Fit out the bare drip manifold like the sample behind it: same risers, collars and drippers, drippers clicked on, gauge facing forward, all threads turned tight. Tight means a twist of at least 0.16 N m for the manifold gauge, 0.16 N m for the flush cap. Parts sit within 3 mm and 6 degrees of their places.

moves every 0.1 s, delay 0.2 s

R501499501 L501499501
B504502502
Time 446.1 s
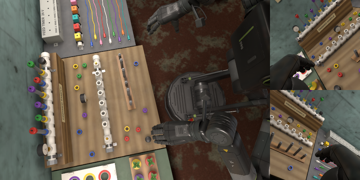C573 R529666363500600500400500496096t515488623i521606624m504606625r487607622l472604602e575611441 L532674261500600500600500504096t515512623i521394624m504394625r487393622l472396602e601667212

B514508508
B528516517
B541523524
B549527528
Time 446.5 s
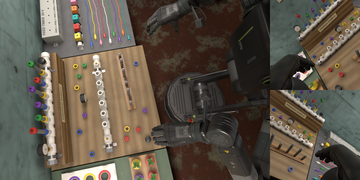C573 R528666360500600500400500495096t515488623i521606624m504606625r487607622l472604602e572611439 L531673259500600500600500506096t515512623i521394624m504394625r487393622l472396602e600667210

B553529530
B552529530
L503497501 B545525527
B534519520
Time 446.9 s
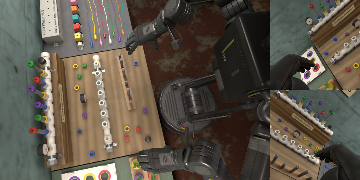C573 R505667338501600500401501486096t515488623i521606624m504606625r487607622l472604602e546611422 L517674237500600500599499514096t515512623i521394624m504394625r487393622l472396602e591667197

B520512513
hold
hold
hold
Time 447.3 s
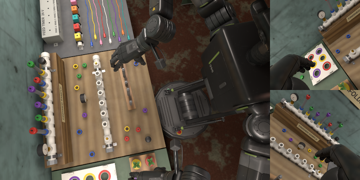C573 R493667323501600500402501481096t515488623i521606624m504606625r487607622l472604602e528611408 L510674222500600501598499519096t515512623i521394624m504394625r487393622l472396602e586667185

R499500501
hold
hold
hold
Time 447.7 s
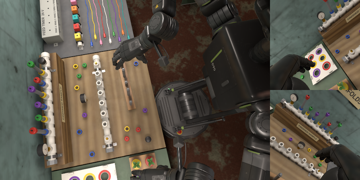C573 R495666324500600500402500481096t515488623i521606624m504606625r487607622l472604602e528611408 L512673224500600500598500519096t515512623i521394624m504394625r487393622l472396602e586667185

hold
hold
hold
hold
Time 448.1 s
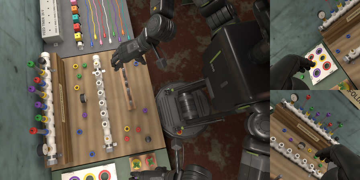C573 R494666324500600500402500481096t515488623i521606624m504606625r487607622l472604602e527611407 L511674223500600500598500519096t515512623i521394624m504394625r487393622l472396602e586667185

hold
L500498501
R501498501e501504500 Le496504500
Re501507500 Le493508500
Re501511501 L501499501e490511500
R500497501e501511501 Le489511501
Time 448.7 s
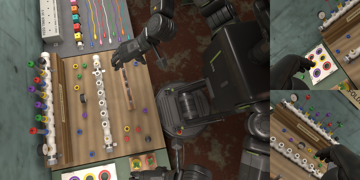C573 R494666324500600500402500481096t515488623i521606624m504606625r487607622l472604602e527613408 L511674223500600500598500519096t515512623i521394624m504394625r487393622l472396602e585668185

Re501513500 L501498501e487513501
Re501514500 Le484514501
Re501516500 Le483515501
R501498501e500518499 Le482515501
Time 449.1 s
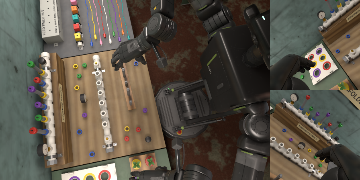C573 R494666324500600500402500481096t515488623i521606624m504606625r487607622l472604602e528617408 L511674223500600500598500519096t515512623i521394624m504394625r487393622l472396602e581673185

Re499519499 Le480515502
Re499518499 Le480515502
Re499517498 Le481514502
R501499501e498516498 Le484510501
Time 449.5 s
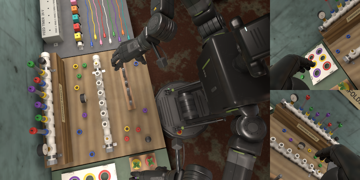C573 R494666324500600500402500481096t515488623i521606624m504606625r487607622l472604602e528623408 L511674223500600500598500519096t515512623i521394624m504394625r487393622l472396602e575677185

R501500501e498515498 Le489506500
Re498513498 L501499501e495502498
Re498510498 L501500501e498500498
R501500501e498508498 Le500500498
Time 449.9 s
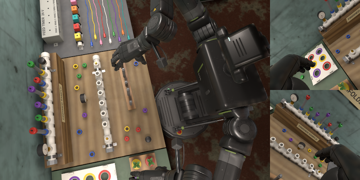C573 R494666324500600500402500481096t515488623i521606624m504606625r487607622l472604602e527630407 L511674223500600500598500519096t515512623i521394624m504394625r487393622l472396602e569682186

Re499505499 L501500501
hold
hold
hold
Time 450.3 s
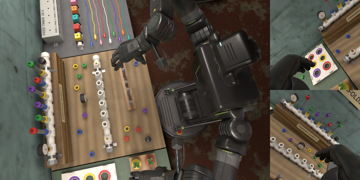C573 R494666324500600500402500481096t515488623i521606624m504606625r487607622l472604602e526632406 L511674223500600500598500519096t515512623i521394624m504394625r487393622l472396602e569682185

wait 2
Rr500499500
Ri501500500m501500500r500482501l500495503
Ri502500500r501452490l503467506
Ri502500500m502500500r502438461l507440489
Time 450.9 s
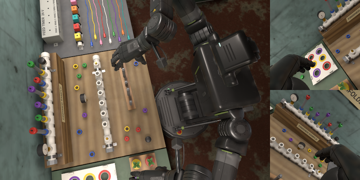C573 R494666324500600500402500481096t515488623i521606624m504606625r487606622l472604602e526632406 L511674223500600500598500519096t515512623i521394624m504394625r487393622l472396602e568682185

Rr502457449l507443460
Rr501483462l502471455
Rr501498481l500496471
Rl500502489
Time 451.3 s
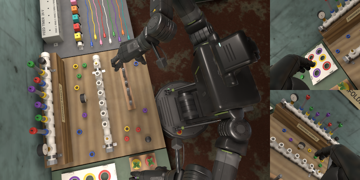C573 R494666324500600500402500481096t515488623i523606624m506606625r489542586l478544591e526632406 L511674223500600500598500519096t515512623i521394624m504394625r487393622l472396602e568682185

R501501501t500502501i500495501m500498500r500500495l501500496
R500510502500498500500t500507501i500489501m500492500r500500498
R498523503500495500500t500511501i501486501m500488500
R496539504500491500500t500513501i501488500m500488500
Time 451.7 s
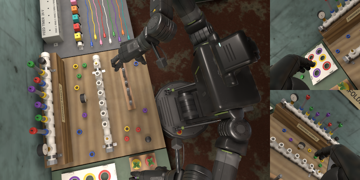C573 R494667324500600500402500481096t515488623i523604625m506606625r490540567l478539561e526632406 L511674223500600500598500519096t515512623i521394624m504394625r487393622l472396602e568682185

R494550505500487500500t500512500i500489500m500488500e489527518
R494557505500483500500t500512500i500489500m500488500e489531520
R494557505499481500500t500512500i500488500m500488500
R495558505499481500500t500512500i500488500m500488500
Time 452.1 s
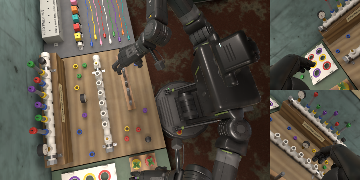C573 R492680324500600500404500471072t515503625i524587626m506591625r490540566l479539560e523639411 L511674223500600500598500519096t515512623i521394624m504394625r487393622l472396602e568682185

R494559505500481500500t500511500i500493500m500488500
R494558505500482500500t500510500i500494500m500493500e494534515
R494556504500484501500t500502500m500495500
R495545504499489501500t500503500m500497500
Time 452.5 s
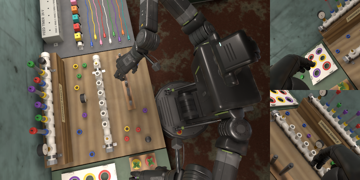C573 R490702326500600500414501449042t515517625i524573626m506576625r490540566l479539560e519653418 L511674223500600500598500519096t515512623i521394624m504394625r487393622l472396602e569682185

R497534503499494500500t500504499i500497499m500497499l500500499
R499518502500497500500t501517496i499491498m500492497r500501498l500500498
R500508501500499500500t500502500i500499500m500499500r500501500l500500499
Rt500497501i500503501m500502501
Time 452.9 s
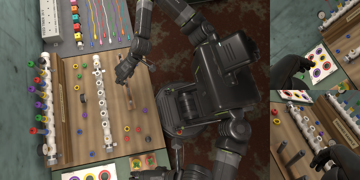C573 R488720327500600500424500435032t515522624i524570625m506570625r490540566l479539560e517664422 L511674224500600500598500519096t515512623i521394624m504394625r487393622l472396602e569682185

Rr500500501l500500501
hold
hold
R501498501
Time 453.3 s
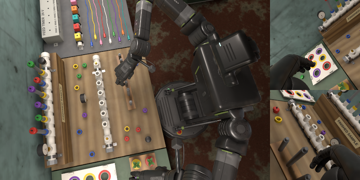C573 R487723327500600500425500434030t515525624i524569626m506570625r490541566l478539559e517665422 L511674223500600500598500519096t515512623i521394624m504394625r487393622l472396602e569682185

hold
R501497501
R501498501
hold
hold
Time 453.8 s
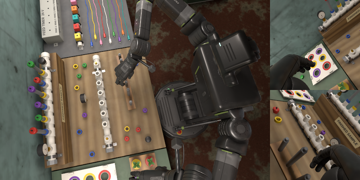C573 R487722327500600500424500434031t515524624i524570626m506570625r490541566l478539560e517665422 L511674223500600500598500519096t515512623i521394624m504394625r487393622l472396602e569682185

R500514500t500505500i500495500m500495500
R500528499t500506500i500494500
R501529500i500494500m500495500
R501517500t500505500i500494500m500495500
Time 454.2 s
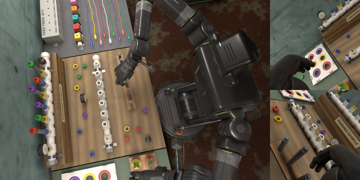C573 R487725327500600500424500435026t515526624i524567626m506568625r490541566l478539560e517665422 L511674223500600500598500519096t515512623i521394624m504394625r487393622l472396602e569682185

Ri500494500m500495500e499500498 L501498501
Rt500504500i500494500m500495500
Rt499504500i500494500m500495500
R500499501t500505500i500493499m500495500
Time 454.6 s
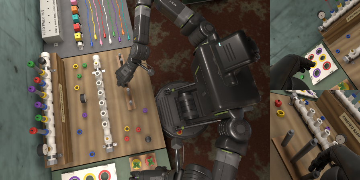C573 R487732327500600500424500434013t516532624i524560626m506561625r490541566l478539560e515669421 L511674224500600500598500519096t515512623i521394624m504394625r487393622l472396602e569682185

Rt500500499i500499499m500495500
Rt501505498i499497499m500499499
Rt501511497i499496499m500498498r500500497l501500498
R501493501
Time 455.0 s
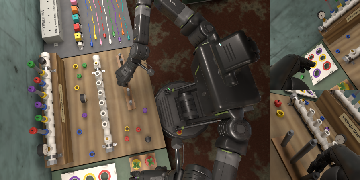C573 R487732327500600500424500434010t515532625i524557626m506557626r490541566l478539560e515669421 L511674224500600500598500519096t515512623i521394624m504394625r487393622l472396602e568682185

R501481501i499495498m500497498r500500497l501501497
R497467497500503500500t501508498i498494498m500496498r500500497
R491459491500507500500m500495498r500500497l501500498
R482462481500512500500r500500497l500500498e490474474
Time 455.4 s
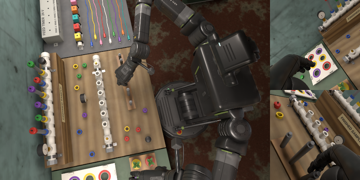C573 R487726327500600500424500435008t515535625i524556626m506559625r490541563l479540557e516666421 L511674224500600500598500519096t515512623i521394624m504394625r487393622l472396602e568682185

R473471472500517500500t501509497r500500497l500500498
R466481466500520500500l500500498
R464488465500521501500r500501497l500501498
R463492465500521501500t501510497l500501498
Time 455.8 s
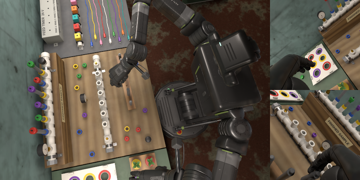C573 R479715319501600500414500449008t515534624i524556626m506558625r490540560l479540554e513659413 L511674224500600500598500519096t515512623i521394624m504394625r487393622l472396602e569682185

R463494464500520501500t501511496i499493497m500495497l500501498e484492444
R467499468500517501500r500501498e487497449
R475506476500511501500l500501499e491501461
R485510487500506501500r499501499
